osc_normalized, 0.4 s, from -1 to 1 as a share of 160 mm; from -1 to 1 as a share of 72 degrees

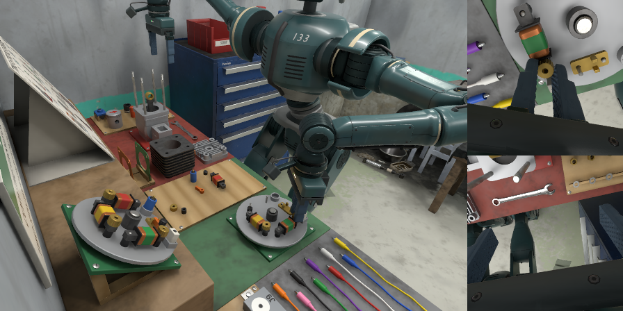R 357 -322 259, 0 0 -100, 0 -100 0, 110. L 365 333 58, 0 0 -100, -56 -83 0, 17. Base. Camera 805 614 525, -54 -64 -54, -78 62 5

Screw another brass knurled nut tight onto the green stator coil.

[0.000, 0.000, 0.000, 0.000, 0.000, 0.000, -1.00, 0.001, 0.000, 0.000, 0.002, 0.006, 0.016, 0.42, 0.000, 0.000, 0.000]
